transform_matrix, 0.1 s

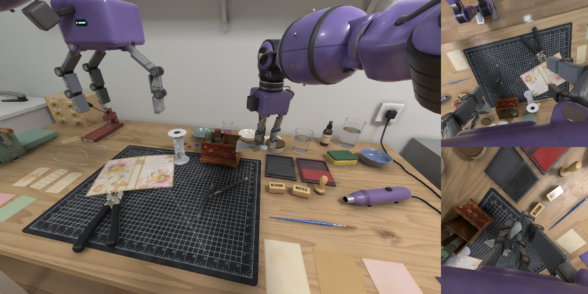R 766 -5 151, 1 1 -100, -86 -51 -1, 13. L 534 267 317, 0 0 -100, 0 100 0, 128. Camera 240 19 435, 84 18 -51, 21 -98 0
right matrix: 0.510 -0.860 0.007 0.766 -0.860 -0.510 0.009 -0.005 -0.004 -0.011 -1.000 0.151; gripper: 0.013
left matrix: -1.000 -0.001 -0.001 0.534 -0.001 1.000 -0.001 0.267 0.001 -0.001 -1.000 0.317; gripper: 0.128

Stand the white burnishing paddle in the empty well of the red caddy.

right matrix: 0.793 -0.608 0.032 0.771 -0.608 -0.788 0.090 0.002 -0.030 -0.091 -0.995 0.176; gripper: 0.001
left matrix: -1.000 -0.001 0.000 0.533 -0.001 1.000 -0.001 0.267 0.000 -0.001 -1.000 0.317
